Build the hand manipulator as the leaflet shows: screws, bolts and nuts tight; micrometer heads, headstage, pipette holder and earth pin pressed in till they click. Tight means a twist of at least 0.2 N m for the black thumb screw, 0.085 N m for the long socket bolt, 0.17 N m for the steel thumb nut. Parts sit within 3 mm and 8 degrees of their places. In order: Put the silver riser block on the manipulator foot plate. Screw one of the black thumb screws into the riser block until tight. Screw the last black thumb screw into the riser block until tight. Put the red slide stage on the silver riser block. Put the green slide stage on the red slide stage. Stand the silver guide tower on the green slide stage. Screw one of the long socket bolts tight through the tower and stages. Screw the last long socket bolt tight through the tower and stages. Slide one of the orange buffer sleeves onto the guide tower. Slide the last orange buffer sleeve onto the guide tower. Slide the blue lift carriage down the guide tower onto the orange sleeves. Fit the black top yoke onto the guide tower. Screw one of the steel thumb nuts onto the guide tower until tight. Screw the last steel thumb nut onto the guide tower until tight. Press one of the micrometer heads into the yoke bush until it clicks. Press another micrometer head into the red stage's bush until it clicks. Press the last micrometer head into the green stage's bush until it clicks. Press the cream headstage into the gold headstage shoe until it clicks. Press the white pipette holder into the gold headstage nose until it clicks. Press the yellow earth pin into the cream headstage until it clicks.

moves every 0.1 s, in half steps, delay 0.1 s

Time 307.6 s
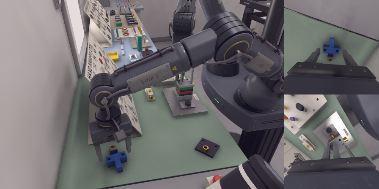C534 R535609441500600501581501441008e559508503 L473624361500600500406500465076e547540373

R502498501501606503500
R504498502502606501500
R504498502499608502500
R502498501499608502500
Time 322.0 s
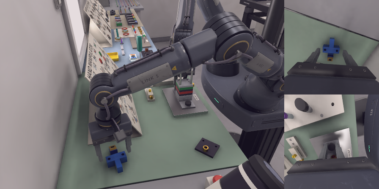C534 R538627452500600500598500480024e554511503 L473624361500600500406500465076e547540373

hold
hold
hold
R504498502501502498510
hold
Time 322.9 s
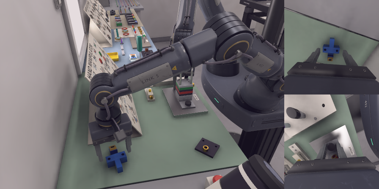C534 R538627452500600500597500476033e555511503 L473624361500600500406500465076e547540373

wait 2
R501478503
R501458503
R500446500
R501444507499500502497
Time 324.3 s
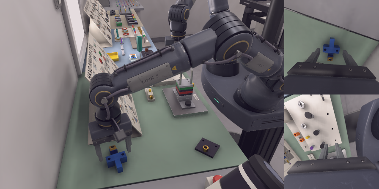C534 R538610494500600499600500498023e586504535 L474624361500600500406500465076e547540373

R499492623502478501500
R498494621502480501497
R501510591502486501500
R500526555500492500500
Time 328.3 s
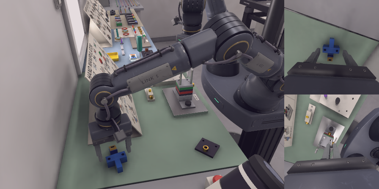C534 R543593443500600500579500562009e564506513 L473624361500600500406500465076e547540373

hold
hold
hold
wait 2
R501504503502502501500
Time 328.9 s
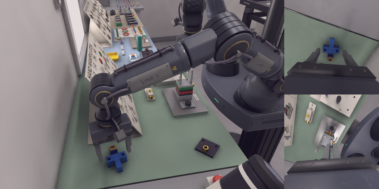C534 R543593443500600500579500562009e564506513 L473624361500600500406500465076e547540373

R501508503503506499500
R501512503
R502514501
R502514501
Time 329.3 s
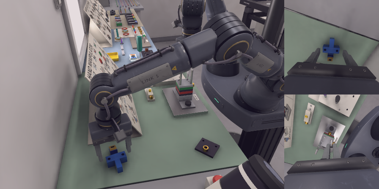C534 R543595443501600501580499560009e563506512 L473624361500600500406500465076e547540373

R502512501
R501508503
hold
hold
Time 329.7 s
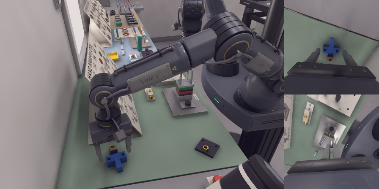C534 R543598443501600501580499560009e562506511 L473624361500600500406500465076e547540373

R502498501
R502502501
R502518501
R502534501
R502540501
R502538501
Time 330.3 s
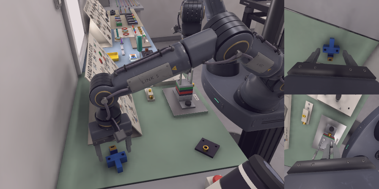C534 R543602443501600501580498560009e560507509 L473624361500600500406500465076e547540373

R501528503
R501516503
hold
hold
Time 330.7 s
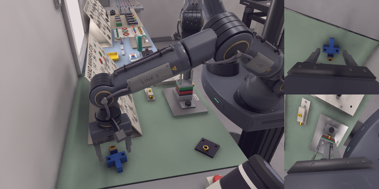C534 R543608443501600501580498560009e558508507 L474624361500600500406500465076e547540373

hold
R500502500501544503500
R500502500501590503500
R500502500501610503500
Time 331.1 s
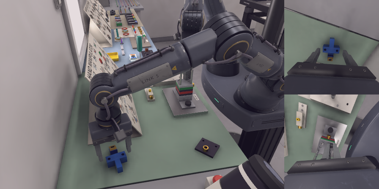C534 R543608443501600501595499533009e560507506 L474624361500600500406500465076e547540373

R500502500499610502500
R500502500499608502500
R500502500499610502500
R500502500501608503500
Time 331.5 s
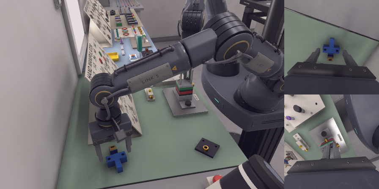C534 R543608443501600501584500446009e565505503 L474624361500600500406500465076e547540373

R497502501502610501500
R497502501500610500500
R497502501501610503500
R497502501501610503500
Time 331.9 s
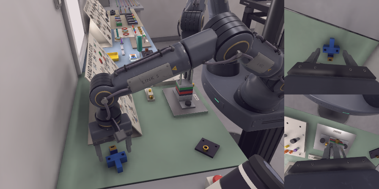C534 R544608443502600501530500405009e570504500 L474624361500600500406500465076e547540373

R497502501501610503500
R497500501501612503500
R496500503501610503500
R496500503501608503500
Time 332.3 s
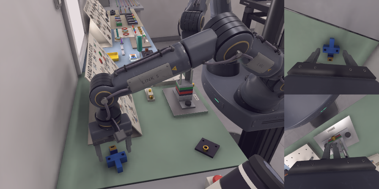C534 R544608443502600501452501412009e575502496 L474624361500600500406500465076e547540373

R498500504501610503500
R498500504503610504500
R498500504503612504500
R498500504501610503500
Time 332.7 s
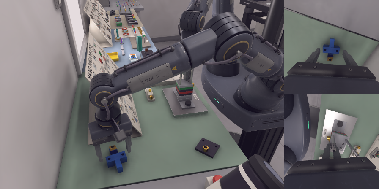C534 R543608442501600501404501473009e581502492 L474624361500600500406500465076e547540373

R498500504501610503500
R498500504502608501500e538504463
R500500504502602501500e554508446
R500500504501566503500
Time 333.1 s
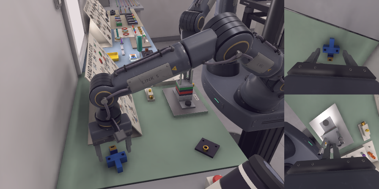C534 R543608442502600500413501549009e589502485 L473624361500600500406500465076e547540373

hold
R500500504502504501500
hold
hold
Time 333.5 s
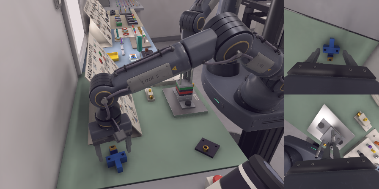C534 R543608442501600500419501558009e591503483 L474624361500600500406500465076e547540373

R500500504500500500510
R500500504500500500508
hold
hold
R502498501502492501500e506502492
